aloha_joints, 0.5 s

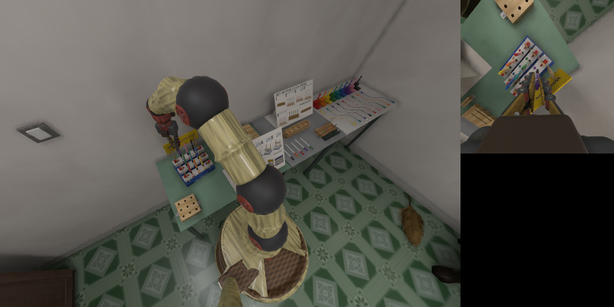R joints -8 19 26 81 0 54 -130, 651 95 275, 0 0 -100, 66 75 1, 9. Torso joints 249. Camera 38 151 969, 46 -33 -82, -58 -82 0
[-0.148, 0.331, 0.445, 1.413, 0.006, 0.942, -2.274, 0.07, 0.249]

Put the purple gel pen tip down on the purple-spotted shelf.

[-0.150, 0.346, 0.446, 1.404, -0.004, 0.942, -2.265, 0.06, 0.249]
